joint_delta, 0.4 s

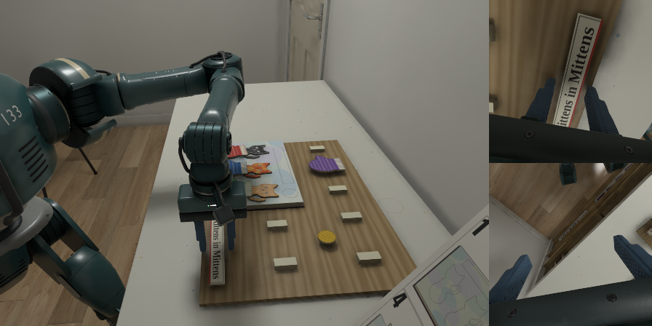R joints 156 38 -111 102 -37 103 -120, 312 -163 1134, 0 0 -100, 0 100 0, 110. L joints 97 48 -95 113 -86 88 10, 416 183 833, 0 0 -100, -82 -57 0, 40. Torso joints 251. Base. Camera 708 -182 1290, -45 72 -53, 86 51 -3

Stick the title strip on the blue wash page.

L501497499498501503501477 B500500500
